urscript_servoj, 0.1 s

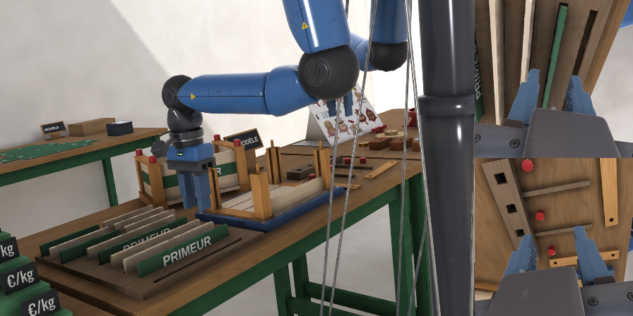R joints 33 8 97 0 -106 55, 418 -438 169, 0 0 -100, -100 -2 0, 46. L joints 9 -17 110 0 -93 -99, 325 255 96, 0 0 -100, -100 -1 0, 34. Torso joints 845. Base. Camera -489 939 383, 69 -70 -19, -72 -68 -13
servoj([0.5832, 0.1451, 1.6974, 0.0017, -1.8436, 0.9663]) # right
rq_move(130) # right
servoj([0.1599, -0.2967, 1.9243, -0.0003, -1.6284, -1.7203]) # left
rq_move(164) # left
set_torso([0.845])
set_base([0.000, 0.000, 0.0000])

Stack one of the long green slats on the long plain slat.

servoj([0.1749, -0.2951, 1.9102, -0.0007, -1.6162, -1.7353]) # left
set_base([0.000, 0.000, -0.0001])
